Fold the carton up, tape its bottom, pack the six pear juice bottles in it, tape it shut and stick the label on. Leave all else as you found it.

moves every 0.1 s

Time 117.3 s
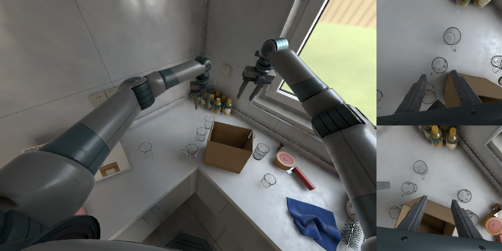C547 R577610403496598521598508484057e608568310 L522630411504600507600495508059e455565347 E512546

R490560528510525487500 L500478517512466509500
R493547519508517491500 L500483512510475507503
R496529510506510495500 L500490506507485504500
L499494502504492502496
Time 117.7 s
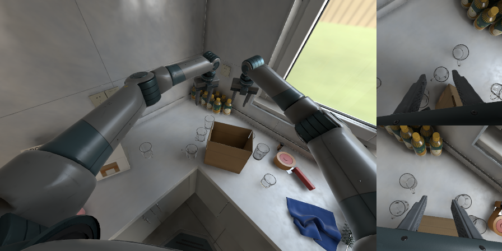C547 R575624410510595528594500466057e600575312 L522626416494598517594500534062e462560347 E512546

hold
hold
hold
R499500499
hold
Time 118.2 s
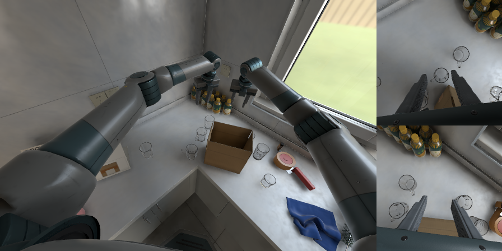C547 R575625410511595529594500465057e600576312 L522625416493598518593500536057e462560347 E512546

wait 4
R499499498
L499499497
R500499498
R500499498
hold
hold
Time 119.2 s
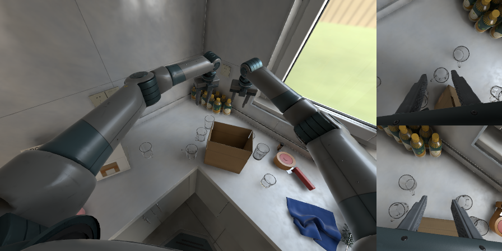C547 R575625410511595529594500465057e600576312 L522625416493598518593500535057e462560347 E512546

B500500502
B500502507
B500504515
B499506523
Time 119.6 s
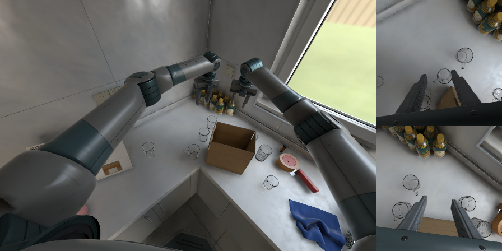C547 R575626410510595529594500465057e600576311 L522625416493598518594500535057e462560347 E512546

B499507531
B499509538
B498511546
B498512553
